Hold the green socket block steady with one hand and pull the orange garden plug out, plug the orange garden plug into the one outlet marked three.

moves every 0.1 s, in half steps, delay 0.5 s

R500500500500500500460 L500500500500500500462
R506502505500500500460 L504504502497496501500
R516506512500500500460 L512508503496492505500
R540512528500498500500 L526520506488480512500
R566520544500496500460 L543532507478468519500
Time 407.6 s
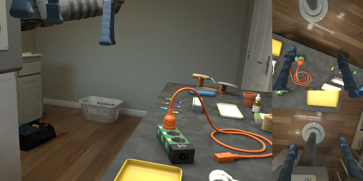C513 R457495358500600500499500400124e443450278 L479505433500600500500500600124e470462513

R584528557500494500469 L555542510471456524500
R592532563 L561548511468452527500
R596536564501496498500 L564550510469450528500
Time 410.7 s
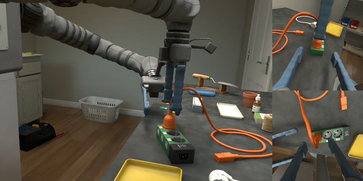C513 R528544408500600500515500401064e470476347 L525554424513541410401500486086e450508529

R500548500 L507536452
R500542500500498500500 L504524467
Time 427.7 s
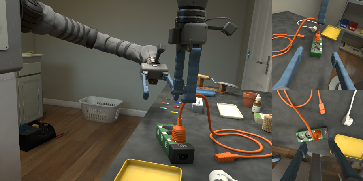C513 R531533387500600501515501401064e468459332 L524543430514541410401500485086e446501533

R439466489
R460478492
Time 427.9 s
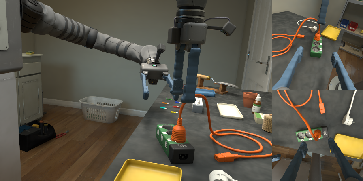C513 R529532387500600501515501401064e468457330 L524543430513541410401500485086e446501533

R478488496
hold
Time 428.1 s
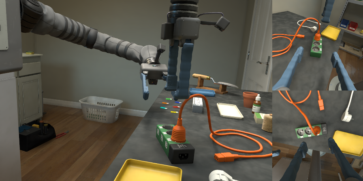C513 R525530386501600501515501401064e467456328 L524543430513541410401500485086e446501533

hold
hold
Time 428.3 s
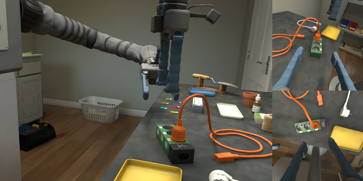C513 R519526385501600501515501401064e465452322 L524543430513541410401500485086e446501533

hold
hold
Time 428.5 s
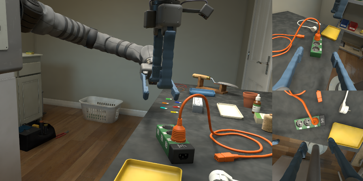C513 R516525384501600501515501401064e464449319 L524543430513541410401500485086e446501533

hold
hold
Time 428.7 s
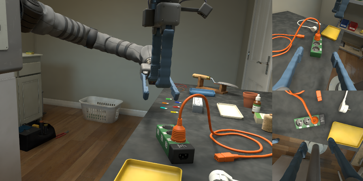C513 R515524384501600501515501401064e463449318 L524543430513541410401500485086e446501533

hold
hold
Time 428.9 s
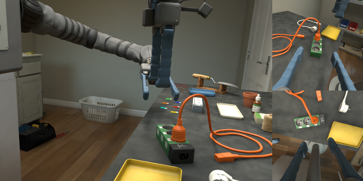C513 R515524384500600501515501401064e463449318 L524543429513541410401500485086e446501533

hold
hold
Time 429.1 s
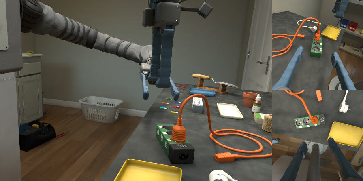C513 R515524384500600501515501401064e463449318 L524543429513541410401500485086e446501533

hold
hold
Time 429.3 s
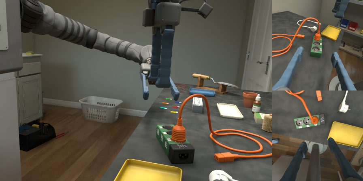C513 R515524384500600501515501401064e463449318 L524543430513541410401500485086e446501533

done
